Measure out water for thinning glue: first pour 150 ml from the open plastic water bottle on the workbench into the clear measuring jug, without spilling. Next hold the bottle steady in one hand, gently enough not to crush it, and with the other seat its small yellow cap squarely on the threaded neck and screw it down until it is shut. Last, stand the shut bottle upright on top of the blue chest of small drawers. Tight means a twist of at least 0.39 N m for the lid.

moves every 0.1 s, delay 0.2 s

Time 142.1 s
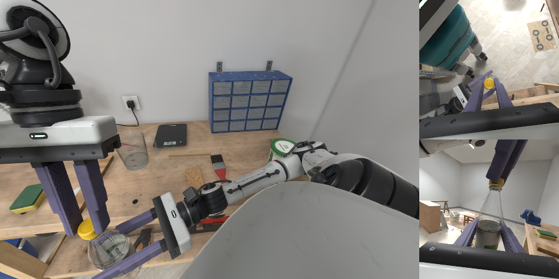C536 R445595275414500449449500586057e573580332 L452569279502595469400500493030e420511231

L500500500
hold
hold
hold
hold
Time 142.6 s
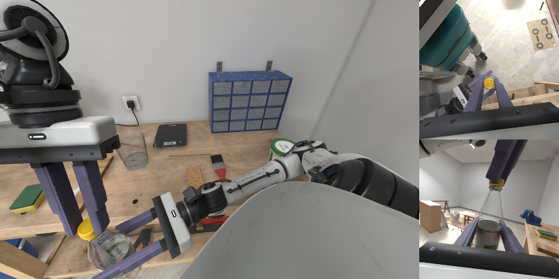C536 R445595275414500449449500586057e573580332 L452569279502595469400501494036e420511231

hold
L500499500
L500497500
L500491499e503492498
L499485498501500501500
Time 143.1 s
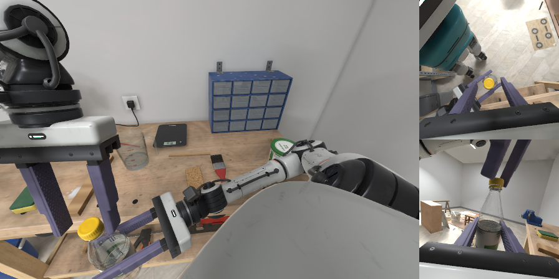C536 R445595275415500448448500585057e572579332 L452569279502595470400500495066e420511231

L495480496504500502500
R500499501 L492478493507500502500
R499497506 L487480488511501503500
R499493513500501500500 L484484484514501504500
R499488523500502500500 L482488482516501505500
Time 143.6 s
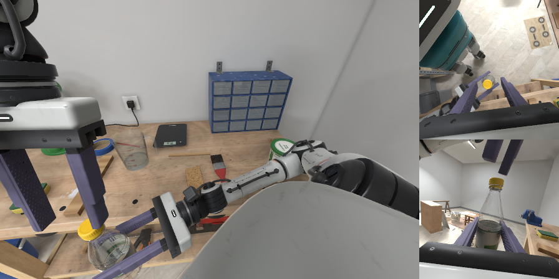C536 R445595275415500448448500585057e572579332 L450560277500597475400498495066e419505226

R499484533500503500500 L481492480516501505500
R499479542500504501500 L480496478516501505500e477497448
R500476548500505501500 L480499477517502505500e479501446
R502475549500506500500 L481499477517502505500e481507446
R504475550500507500500 L481499478516501504500e484511447
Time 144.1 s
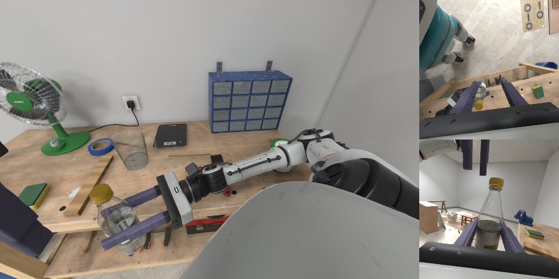C536 R444587290412500452452500588057e576570335 L440554266490599506401490495066e406500200

R506474550500508501500 L483499480513501504500
R508474550500508501500 L487499484510501504500
R510475549500509500500 L492499489507501502500
R512475549500509500500 L495500494504500501500
R514474548500509500500 L497500497
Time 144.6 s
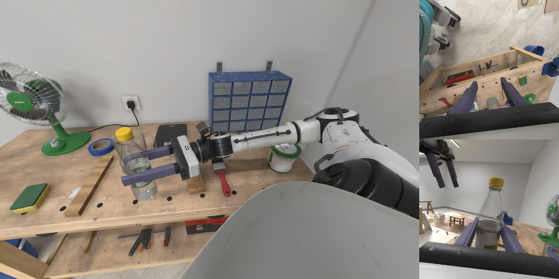C536 R447574318407500463463500593057e583555336 L430554255482592534402483494066e398506173

R516474548500509501500
R518475547500510501500
R520475546500510500500e511473489
R523475545500510500500e509474488
R525475545500511501500e509475487
